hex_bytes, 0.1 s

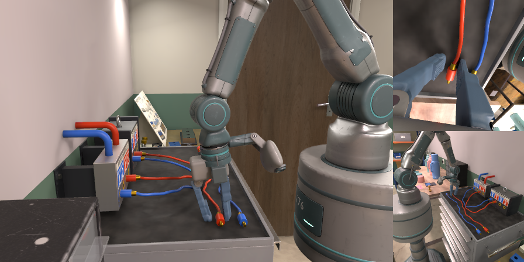R 62 363 649, 14 99 1, 99 -14 6, 28. Camera 1336, 0 24 97, 100 0 0

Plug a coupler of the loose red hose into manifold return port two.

7F9800802800800800DAD
